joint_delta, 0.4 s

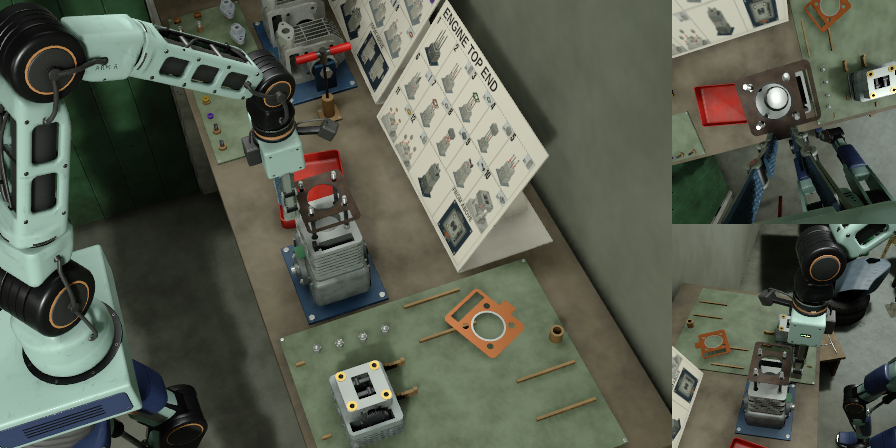R joints -38 16 -19 118 7 47 14, 409 143 234, 1 0 -100, 1 -100 0, 25. Torso joints 400. Base. Camera 258 -830 1469, 14 58 -80, 95 -31 -7

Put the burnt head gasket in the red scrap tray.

R493459497467477573521492
